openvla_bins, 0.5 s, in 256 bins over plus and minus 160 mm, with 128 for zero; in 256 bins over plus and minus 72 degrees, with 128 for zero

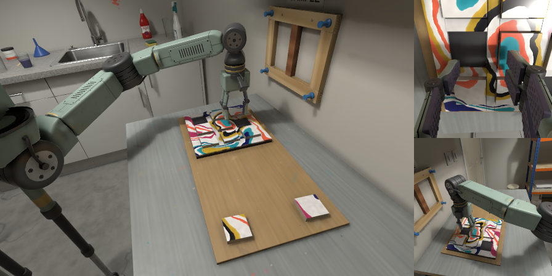R 101 -95 770, 9 79 60, -97 21 -14, 59. Base. Camera 459, -8 -80 -60

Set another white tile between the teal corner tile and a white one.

118 182 51 128 129 129 126 128 128 128
